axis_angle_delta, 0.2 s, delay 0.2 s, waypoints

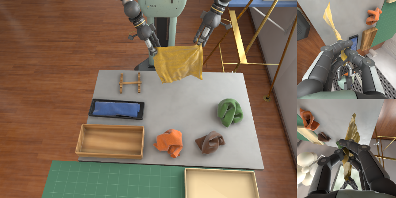R 518 -26 1045, 34 48 -81, -94 12 -32, 0, tips 0 -5 144, 23 -8 143, 0 8 149, -23 -5 143. L 530 190 1121, 35 -37 -86, 88 -18 44, 0, tips 0 4 144, 23 5 143, 0 -11 150, -23 3 143. Base. Camera 1346 13 1870, -54 -6 -84, -5 100 -4

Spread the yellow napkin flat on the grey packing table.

right position: -1.0 -1.1 2.8; rotation: -0.99 -0.01 0.14 11.7; thumb: 0.0 1.5 -0.8; index: 0.0 0.0 0.0; middle: 0.0 -1.6 -0.7; ring: 0.0 0.0 0.0
left position: -1.0 0.6 -2.7; rotation: -0.31 0.49 0.81 9.2; thumb: 0.0 -1.3 -0.7; index: 0.0 0.0 0.0; middle: 0.0 1.7 -0.7; ring: 0.0 0.0 0.0
base: 0.0 0.0 0.0
